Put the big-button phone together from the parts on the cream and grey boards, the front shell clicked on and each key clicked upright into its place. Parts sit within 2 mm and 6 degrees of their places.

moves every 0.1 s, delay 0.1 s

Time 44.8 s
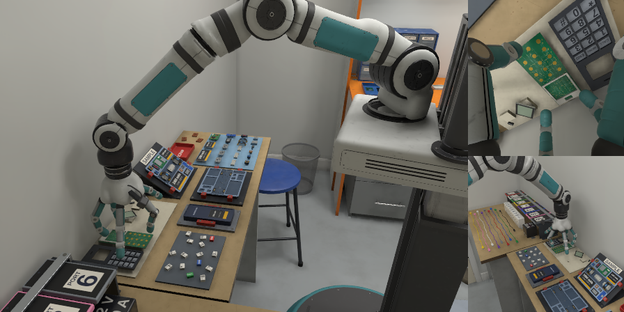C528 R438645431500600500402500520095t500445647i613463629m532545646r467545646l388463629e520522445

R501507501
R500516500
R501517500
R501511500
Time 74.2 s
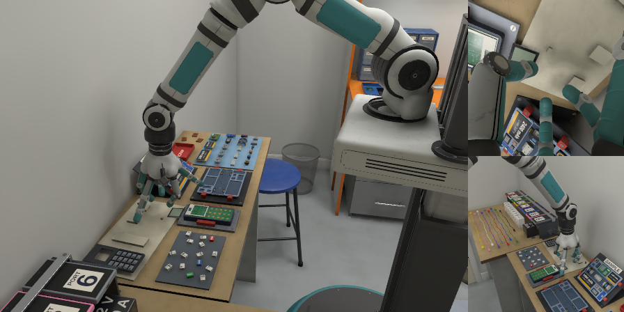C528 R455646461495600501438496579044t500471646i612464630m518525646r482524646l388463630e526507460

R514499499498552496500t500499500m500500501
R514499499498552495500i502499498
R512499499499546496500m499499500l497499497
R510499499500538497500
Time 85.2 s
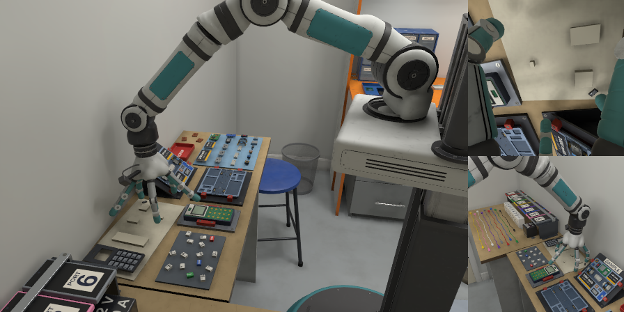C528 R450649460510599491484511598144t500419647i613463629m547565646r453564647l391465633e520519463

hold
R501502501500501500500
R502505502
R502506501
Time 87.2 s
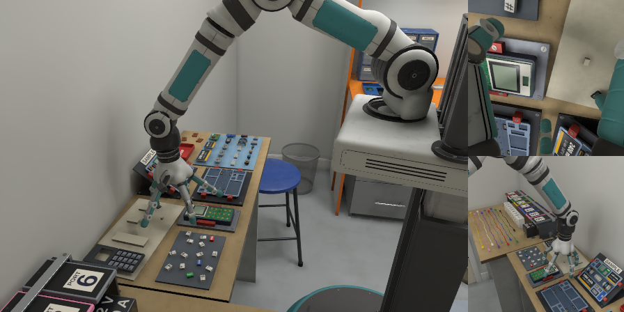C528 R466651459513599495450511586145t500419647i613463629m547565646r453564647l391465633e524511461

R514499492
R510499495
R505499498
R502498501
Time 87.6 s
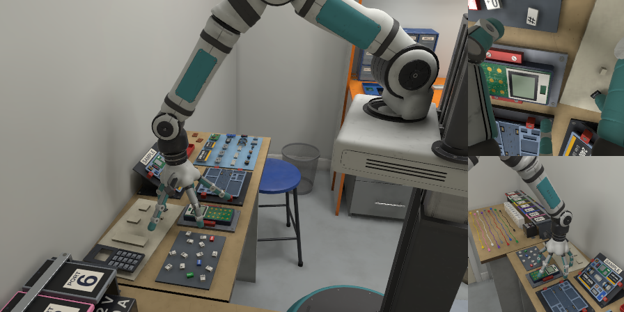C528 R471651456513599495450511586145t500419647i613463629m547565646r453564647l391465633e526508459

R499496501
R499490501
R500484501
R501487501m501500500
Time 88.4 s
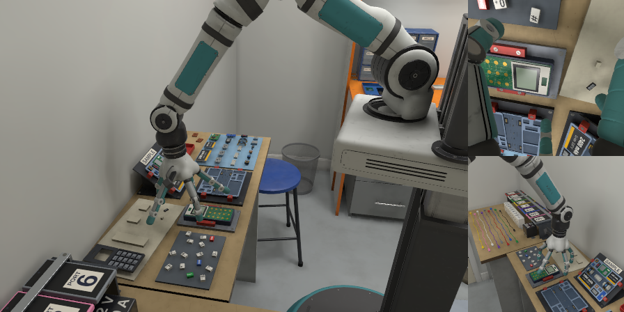C528 R470646456513599494451511586145t500419647i613463629m548565647r453564647l391465633e527505459

R501488501t500506500m496496500r503497500
R501481501t500509500m495493500r505494500
R501476501t500510500m494492500r506492500
R500471501500499501500t500508500m494491500r506491500
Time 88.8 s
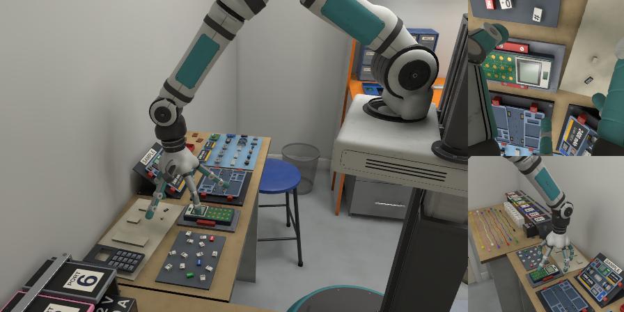C528 R470639456513599494450511586128t500428647i613463629m543558647r458559647l391465633e531501459

R498468502t500506500m493491500r506491500
R496467503500499501500t500505500m493491500r506491500
R494468504501498501500t500505500m493491500r506491500
R489470505501496502500t500507500m493491500r507491500
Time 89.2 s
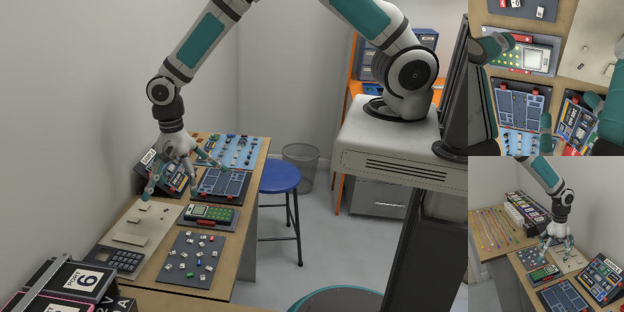C528 R468626457511599495448510585106t500436647i613463629m534548647r465548647l391465633e536494460

R484475507502495503500t500508500m493490500r507491500
R481489509502494504500t500508500m493490500r507491500
R479503510502494505500t500508500m493490495r507490496
R482517509502495504500t500509500m493490491r507490492
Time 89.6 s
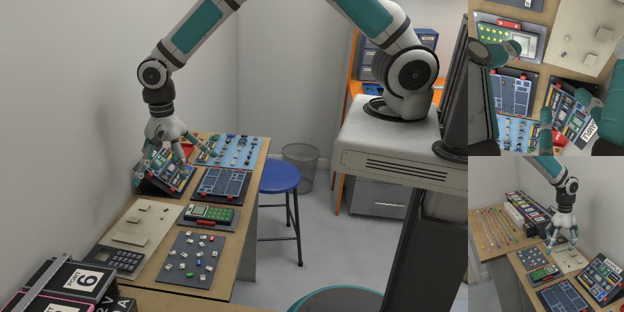C528 R460621461506600499441504581080t500445647i613463629m526536646r473537646l391465633e536495460

R487525506502496503500t500510500m494491488r506491489
R492530504501497502500t500511497m494492491r506492490
R495531503501498502500t500511492m494492494r506492493
R497531503t500511489m494492498r506492497
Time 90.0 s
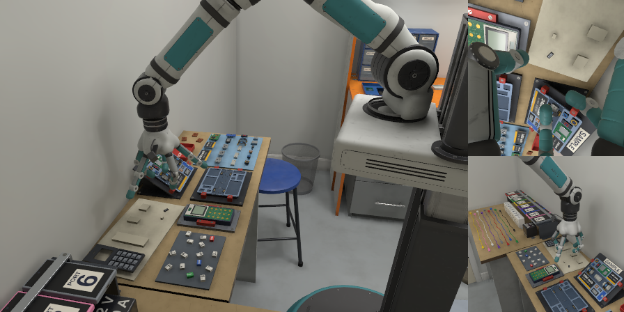C528 R455634463503600501437501578052t500459643i613463629m518525633r481526634l391465633e529503461

R499531502t500510489m494492499r506492498
R500528501500499501500t500510494m497496500r504494500
R501524501t500509497m497496500r503496500
R501519500500500501500t500507499m497496500r503496500
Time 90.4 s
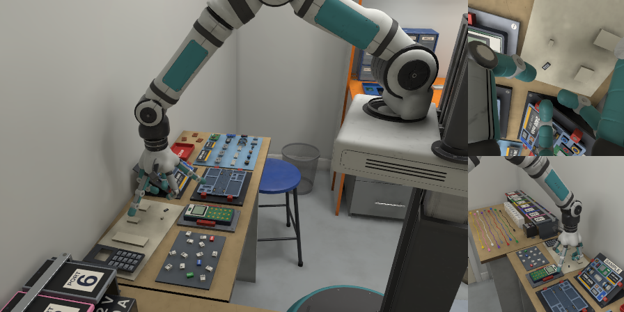C528 R454646463502600502436500577032t500472633i613463629m513518633r487518633l391465633e524510461

R501514500t500505500m498497500
R501507500t500505500
Rt500505500
Rt500501499m499499499
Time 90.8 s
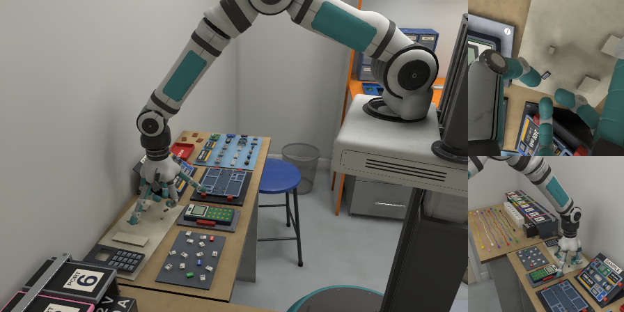C528 R454650463502600502437500577023t500478633i613463629m511515633r489515633l391465633e523513461

Rt500502498i497501502m498498498r502497498l498499498
R501500501t500501500i499500500m499500500r500499500l496498496
R501507501t500502499i499501501m499499499r501499499l497499497
R501514501t500502499i497501503m499499499r501499499l501500500
R502515501t500502499i496501504l503501502
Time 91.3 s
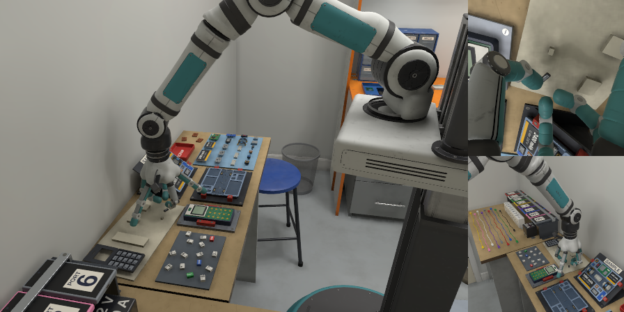C528 R454653463502600502437500577019t500481631i612464630m509514632r490514632l391464632e522514461

R502512501t500501501i502499499m501501501r499501501l498499498
R501507501t500500502
R501504501
R501502501
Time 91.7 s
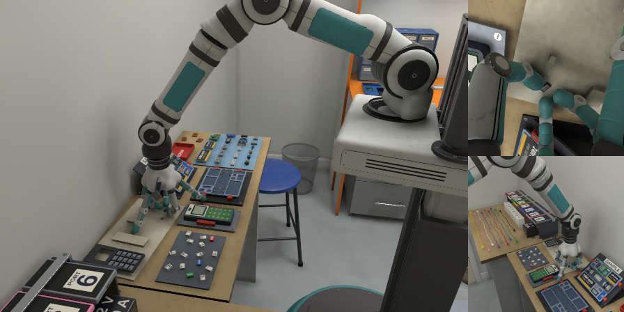C528 R454658463502600502437500577019t500482632i612464630m510514632r490514632l393465634e520518461

Rl496499496
Rl496499496
Rt500502500m500499500r501499500l494499495
Rt500505500m498496500r503496500l495499495
hold
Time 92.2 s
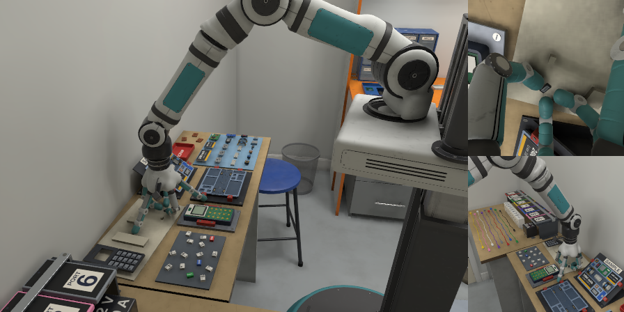C528 R454658463502600501437500577016t500484632i612463630m510513632r490513633l390464632e520518461

Rt500505500m497496500r503496500
Rt500505500m497496500r503496500
Rt500505500r503496500
R502500500t500505500m497496500r503496500
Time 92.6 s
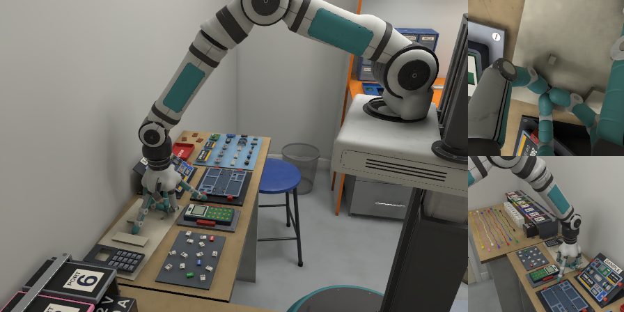C528 R454658464502600501437500577006t500490633i612463630m507509633r493509633l391465633e520518461

Rt500500499m499500499r501499499
Rt500502497i500501500m498498497r502498497l498499498
Ri497501503m498498497l501500500
Rt500503498i496502504l502501502
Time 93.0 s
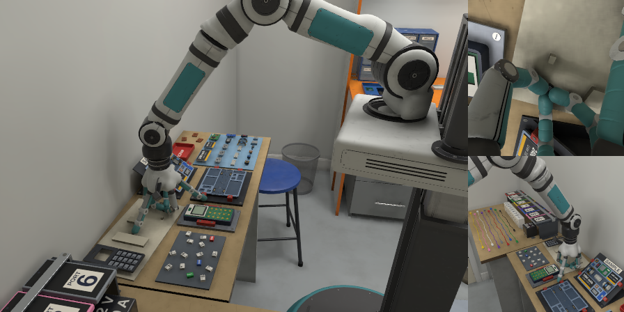C528 R454658463502600501437500577005t500491632i611464631m507509632r493508632l392465633e520518461

R502499500i495502504r502498499l503501502
R501498500i495502504r502498499l502501502
R501498501t500502499i495501504
R501497501i494502505l504501503
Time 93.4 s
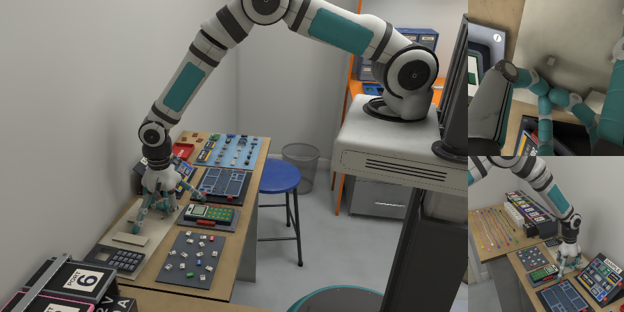C528 R454658463502600501437500577004t500491632i609465633m507509632r493508633l394465635e520518461

R502496501i494502505l502501501
R502494500
R501491500l502501501
R501488500l505501503
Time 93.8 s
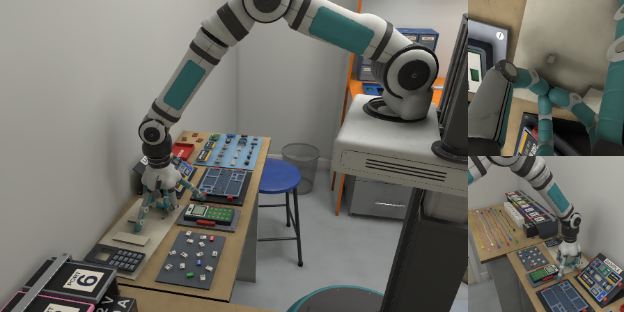C528 R454655463502600501437500577004t500491632i603467637m507509632r493508633l397467637e521516461

R501487501l506502504
R502489501
hold
R501497500
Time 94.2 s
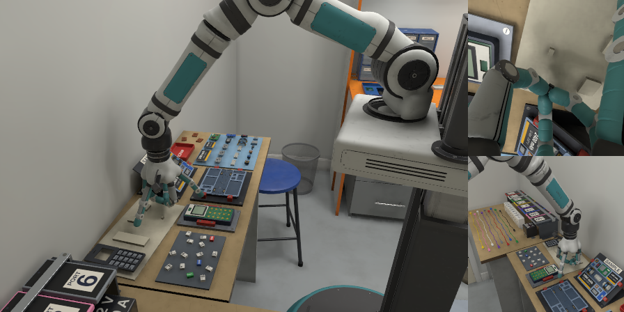C528 R455652463502600502437500577004t500491632i603467638m507509632r493508633l402468641e523513461

hold
hold
R510496498500490500500
R520494495499478500500
R531495492499467501500
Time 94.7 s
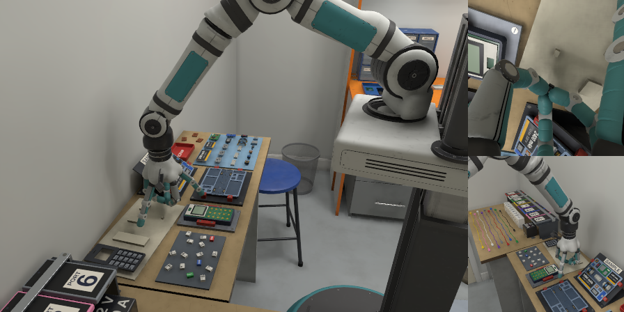C528 R457651463502600502429500570004t500491632i603467638m507509632r493508633l403468641e523512461

R537498491499460501500
R534500492499464500500
R525501494499473500500
R513501497499486500500
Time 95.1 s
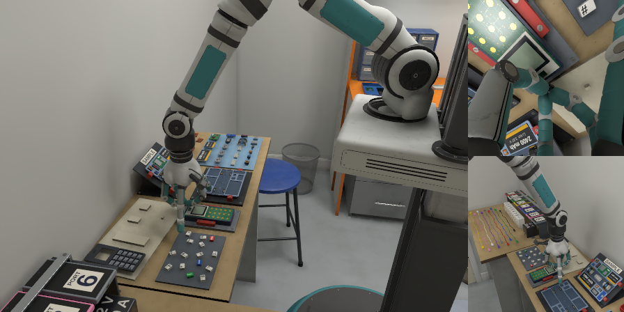C528 R471650458500600500402500522004t500491632i603467638m507509632r493508633l403468641e529503459

hold
R501499501500500500500
R502499501500500500500
hold
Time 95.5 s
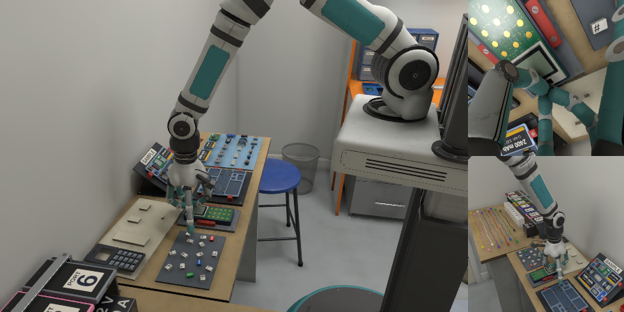C528 R472651458500600500402500518004t500491632i603467638m507509632r493508633l403468641e529503459

R501500500
R501502500
R501505500
R501505501
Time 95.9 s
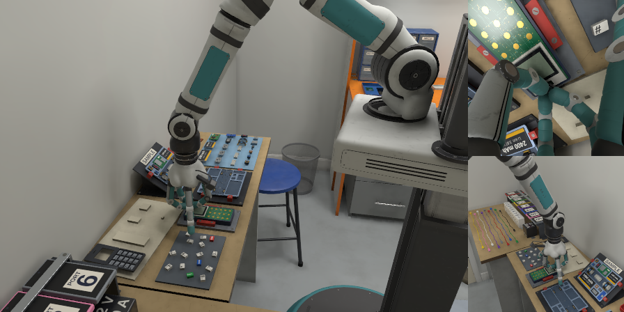C528 R472652458500600500402500518004t500491632i603467638m507509632r493508633l403468641e528504459

R501503501t500501499
Rm499499500r501500500
Rt500499500m500501500r500501500
Rr499501500
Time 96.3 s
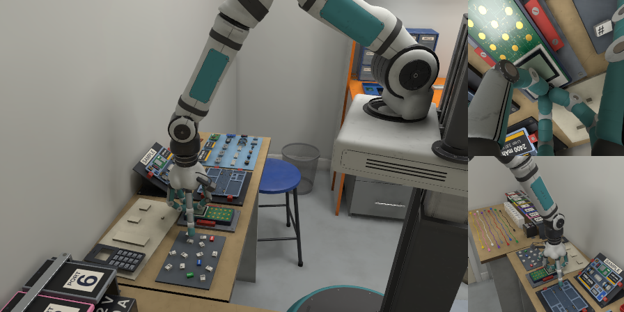C528 R472653458500600500402500518004t500491632i603467638m507509632r493508633l402468640e528504459

Rt500499500m501501500r499501500
Rt500498500m501501500r499501500
Rt500496501m502503500r498503500
Rt500495501
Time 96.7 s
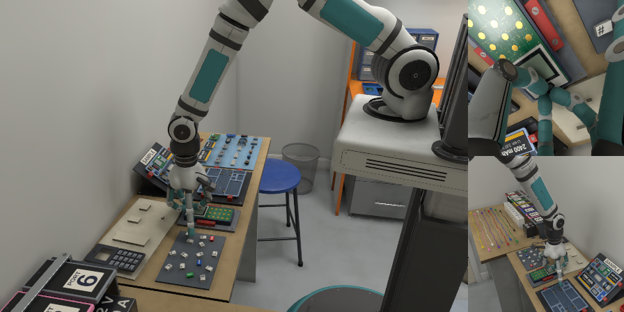C528 R472653458500600501402500518007t500490632i603467638m508510632r492509633l401468640e528505459

Rm501501500
Rt500497500
R502499500l502500501
R505495500
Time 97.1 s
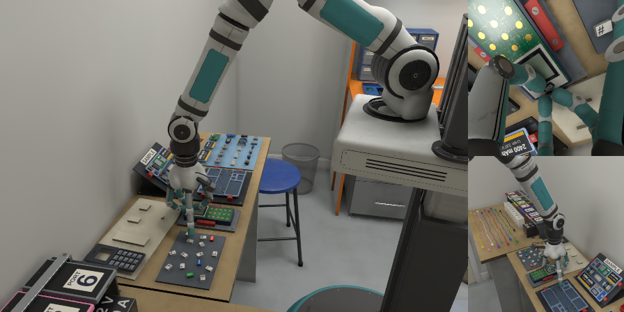C528 R472653458500600501402500518013t500485632i603467638m509511632r491511633l402468640e528505459

R507491499
R506492499t500501500i501500500l501500500
Ri505498496l492498495
Ri506498495m499501500r500501500l488496492
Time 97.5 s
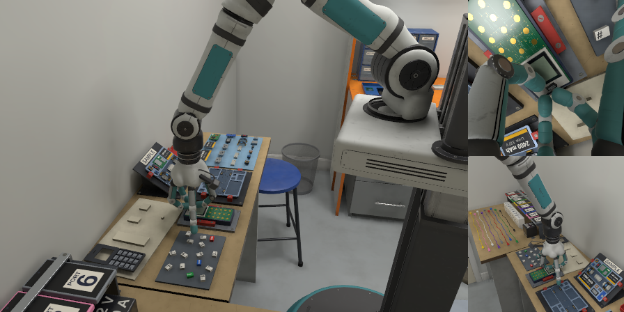C528 R474650458500600500402500518013t500485632i604466637m509511632r491511633l402468640e530502458

R501499501t500500501i504498497l488496491
R501499501500502500500t500498501i504499497m501502501r500502500l492497493
R500499501500510501500t500494500i504499496m503504500r497505500
R498499500501521501500i504498496m503504500l497499497
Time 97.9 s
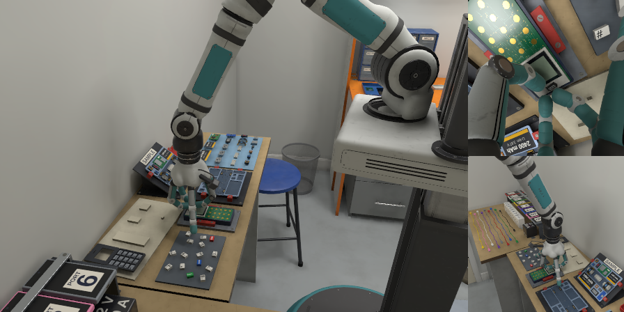C528 R474651458500600500403500524017t500483633i609465633m510513633r490513633l389464631e530502459

R497499501502533502500r498503500
R496499501502540503500i503499498l499500499
R496500501501536503500i504499496
R497502500500528502500
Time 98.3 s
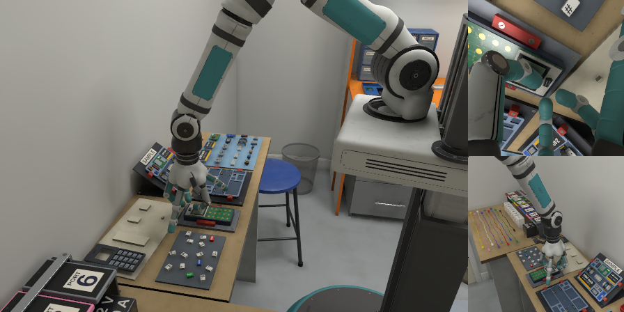C528 R472651458497600503428496569024t500480632i611464631m512516632r488516633l388463629e529503458

R499504500500516502500i502499498
R500504500
R500502501
R499500502
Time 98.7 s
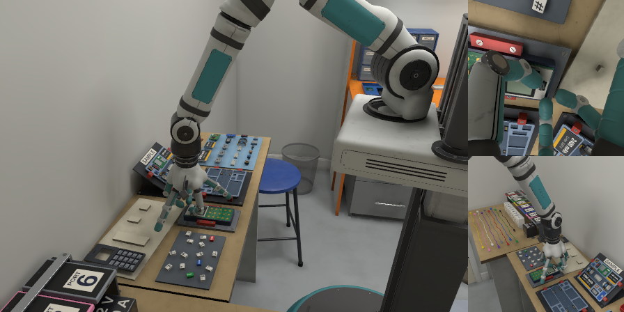C528 R471652458496600504438495579024t500480632i613463629m512516632r488516633l388464629e529504457

R499499502
R498499502
R499499503t500500501
hold
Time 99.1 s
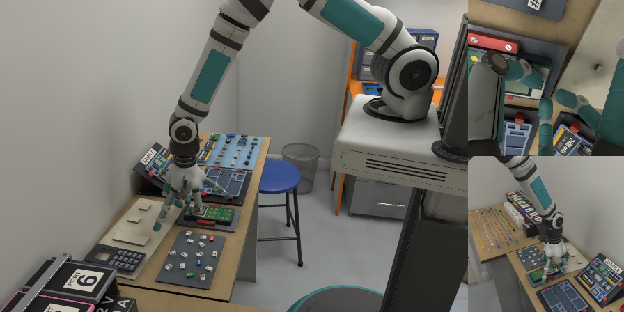C528 R470653459496600504438495578024t500480632i613463629m512516632r488516633l388464629e528504458

R501499502
R501499501
R502498500
R503497499t500499500
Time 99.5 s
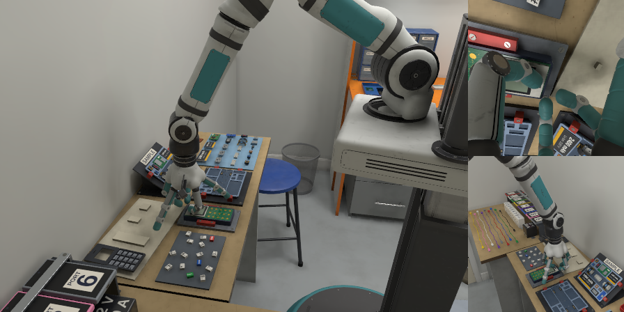C528 R470652459496600504438495578024t500480633i613463629m512516632r488516633l388464629e528504458

R503494498
R503491497
R503492498
hold
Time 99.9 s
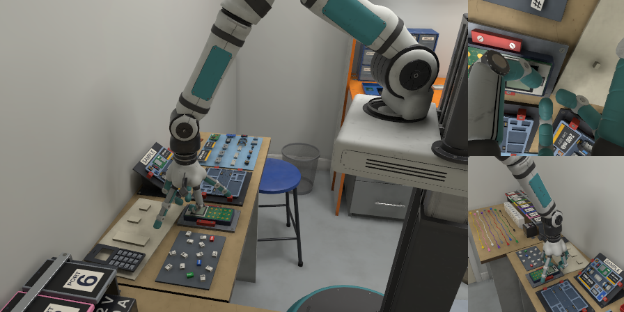C528 R471650458496600504438495578025t500479633i613463629m512516632r488516633l388464629e530502457

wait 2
Rt500498502i499501501m501502502r499502502l500500501
Rt500485511i493503506m509513511r491513511l506502506
Rt500464516i484505512m524533517r476533517l516505512
Rt500442512i478507514m535547512r465547512l523508515
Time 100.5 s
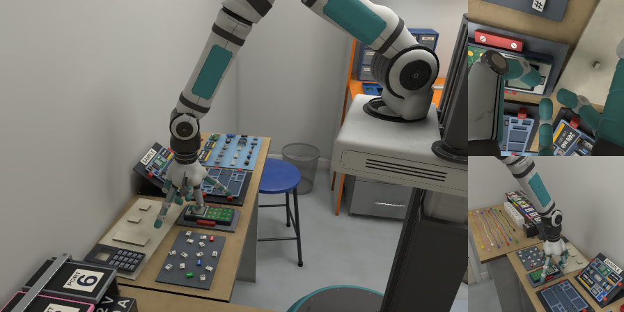C528 R471650458496600504438495578043t500470640i609465633m517523640r483524640l390464632e530502457

Rt500448505i480507512m532543503r469543503l521507512
Rt500455500
Rt500483496r492512496
Rr497504498
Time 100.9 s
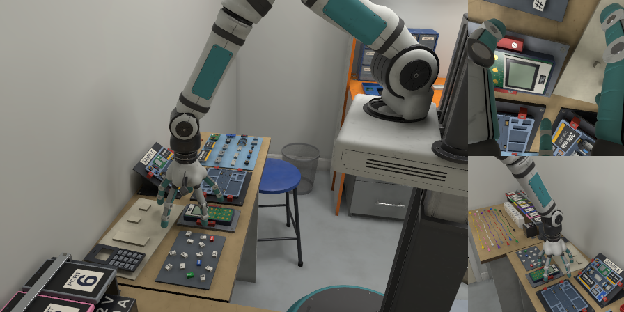C528 R471650458497600504438495578154t500416649i588472646m551569648r450569649l412472646e530502457

hold
R499494499500499500500t500506500i496501500m498498499r501498500l504501500
R496485494500497500500t500510500i493502500m496495499r504495500l507502500
R489481485500493499500t500512500i491502500m495493500r505492500l509503500
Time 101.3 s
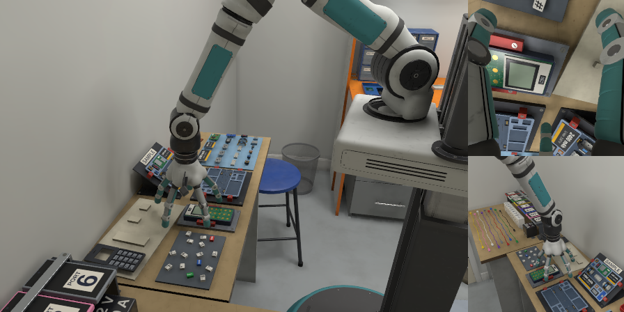C528 R471649458497600504438495578158t500412647i585473647m552571647r448572647l415473647e530502457

R479487472500488499500t500509500i491503500m494493500r506492500l509503500
R470495461500483499500t500506500i490503500m494492500r506492500l510503500
R466499457499481499500t500505500i490503500m494491500r506492500l510503500
R466499457499481499500t500504500i490503500m494491500r506492500l510503500
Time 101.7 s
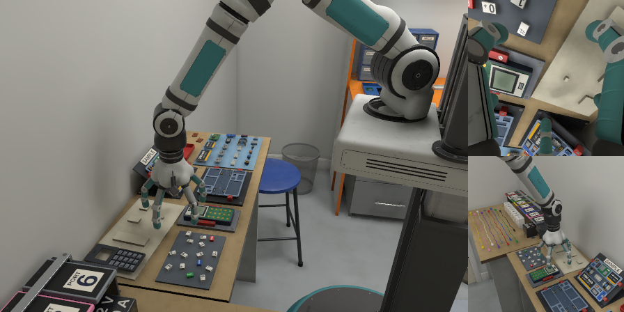C528 R460644444497600503423496563134t500426647i571477647m544561647r456561647l429477647e528506450

R467499457499481499500t500505500i490503500m494491500r506492500l510503500
R467499457499481499500t500506500i491503500m494492500r506492500l509503500
R467499458498481499500t500507500i497501500m497497500r502497500l504501500
R470499462498482500500t500508500i497501500m498497500r502497500l503501500
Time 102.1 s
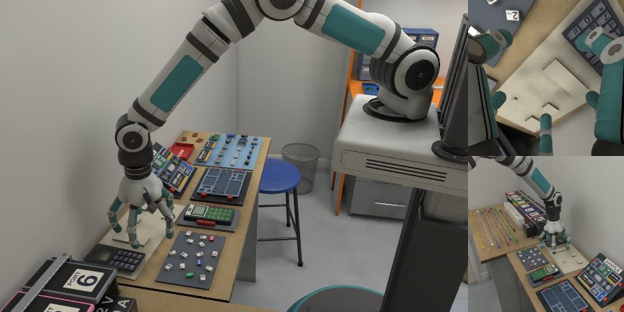C528 R444644426499600502408499539113t500433647i560480647m537551647r463551647l440480647e522519441

R476499469499486500500t500498500i497501500m498497500r502497500l504501500
R485499479499491500500t500500499i492503499m495493499r505493499l508503499
R494499491499496501500i499500500m499500500r500499500l501500500
R499498499t500505500i501500500m501502500r499501500
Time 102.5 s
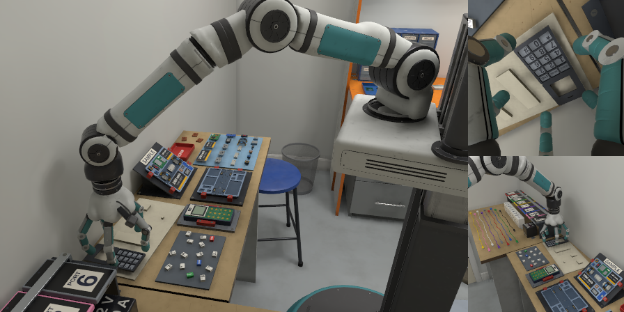C528 R435644414500600500402500522106t500435647i557482647m535547647r465548647l444482647e519527437

Rm502503500
hold
R501503500500501500500t500501500l499500500
R501510499500504500500
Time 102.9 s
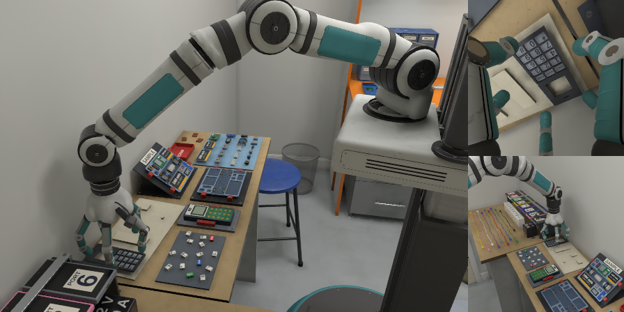C528 R435644414499600500402499521105t500439647i557482647m535549647r464549647l443481647e519528437

R501514499500506500500
R500513499500505500500
R501510500500503500500
R502506501
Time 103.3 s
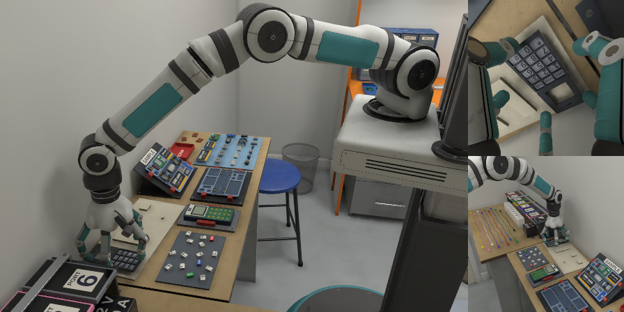C528 R434650413500600500404500528105t500440647i557482647m535549647r464549647l443481647e518533437

R501502501
hold
R501499500
Rt500501500i499500500m499499500r501499500l501500500
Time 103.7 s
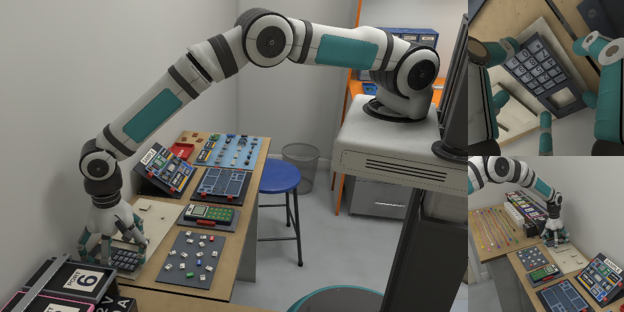C528 R434652413500600500404500529105t500440647i557482647m535549647r464549647l443481647e518534437

Rt500505500i496501500m497496500r503496500l504502500
Rt500508500i492502500m495493500r505494500l508503500
Rt500510500i490503500m494491500r506492500l510503500
Rt500503500i496501500m498496500r503497500l504501500
Rt500503499i495502499m496495499r504495499l505501499
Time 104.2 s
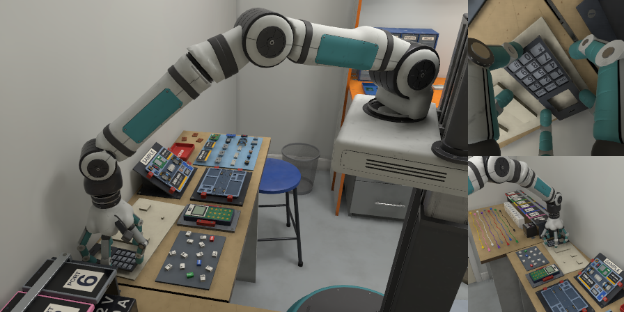C528 R434652413500600500404500529092t500446647i550483647m532544647r467544647l450484647e518534436

Ri497501499l503501499
hold
R502498501
R502497501
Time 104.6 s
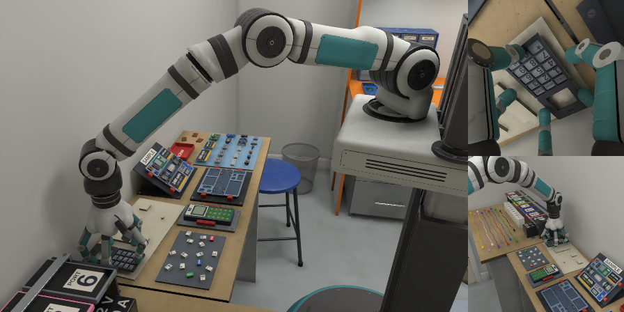C528 R434652413500600500404500529089t500448646i546485646m532541646r467542647l454485646e518533437

R501496500
R501495500
R501493500
R501490501
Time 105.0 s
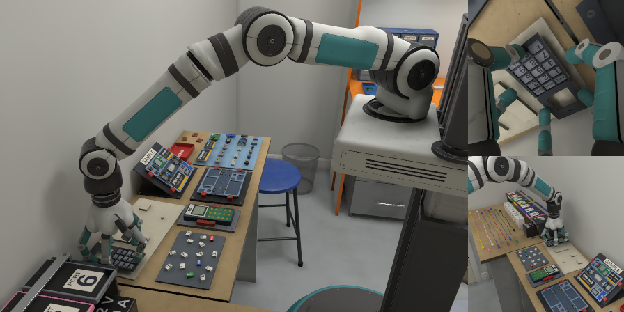C528 R434651413500600500404500529089t500448646i546485646m532541646r467541647l454485646e518533437

R501488501
R502487501
R502489500
R501493500
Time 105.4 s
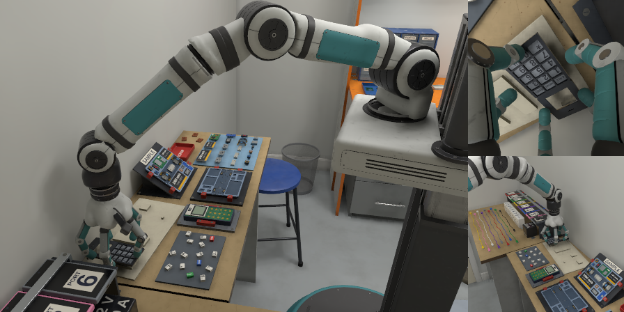C528 R435646413500600500404500529089t500448646i546485646m532541646r467541647l454485646e519530437

hold
R501498501
hold
R503498502
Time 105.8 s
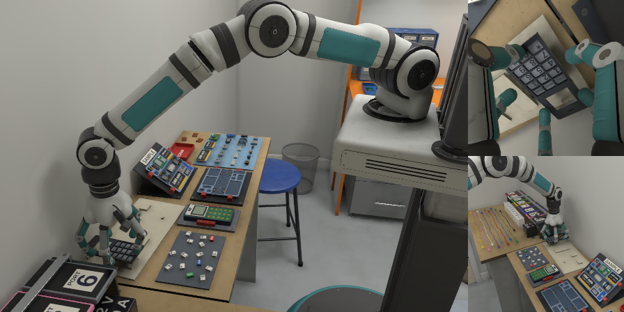C528 R435645413500600500404500529089t500448646i546485646m532541646r467541647l454485646e519529437

R511498508
R522499517500499500500
R536499528500498500500
R546498535500498500500
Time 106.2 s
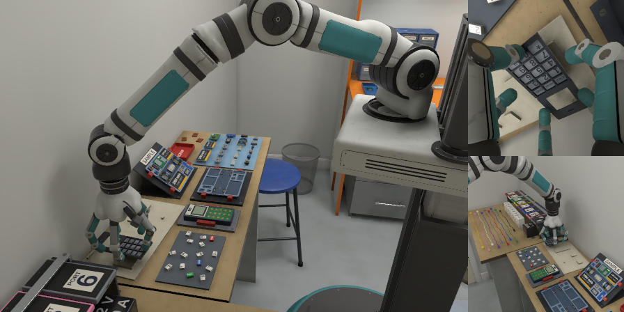C528 R443645420499600500404499527089t500448646i546485646m532541646r467541647l454485646e522519440

R551498539500498499500
R552499539500498499500
R551499539500498499500
R551499539501497499500
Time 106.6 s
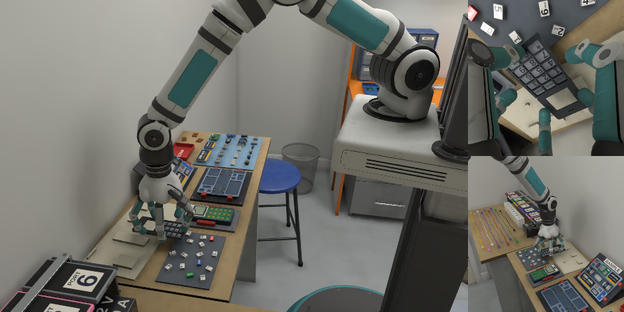C528 R465645436500600500403500524089t500448646i546485646m532541646r467541647l454485646e530504448

R551499539501497499500
R550500538
R540503531500499500500
R528506521500498500500
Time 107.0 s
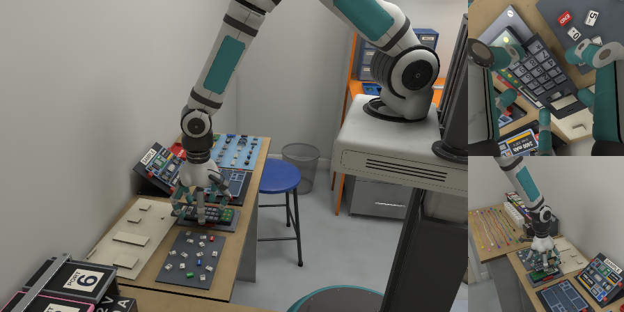C528 R483645450500600500402500522089t500448646i546485646m532541646r467541647l454485646e535496453

R514504510
R505501503
hold
hold
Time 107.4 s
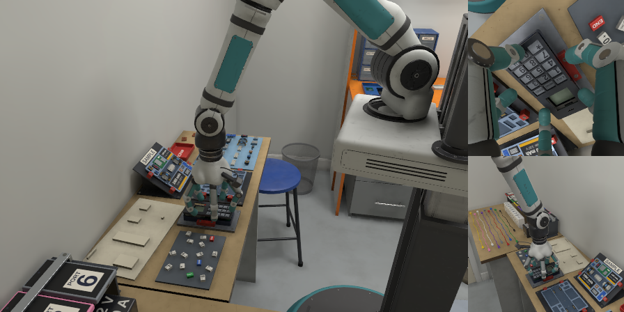C528 R488647454500600500402500520089t500448646i546485646m532541646r467541647l454485646e537494456

R501501501
R501503501501500499500
R501504501
R501503500500500500500
